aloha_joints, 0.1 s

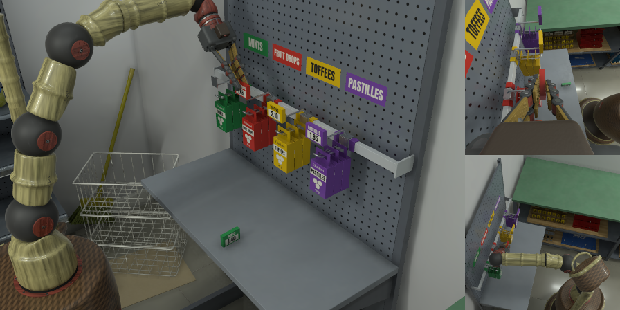R joints -47 17 7 67 -44 96 100, 568 291 403, 42 -56 -71, -82 -58 -3, 11. Torso joints 14. Base. Camera 604 -994 924, -4 86 -51, 100 3 -4
[-0.815, 0.294, 0.124, 1.163, -0.770, 1.679, 1.743, 0.09, 0.014, 0.000, 0.000, 0.000]

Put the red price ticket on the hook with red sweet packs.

[-0.814, 0.288, 0.137, 1.182, -0.763, 1.659, 1.760, 0.06, 0.014, 0.000, 0.000, 0.000]
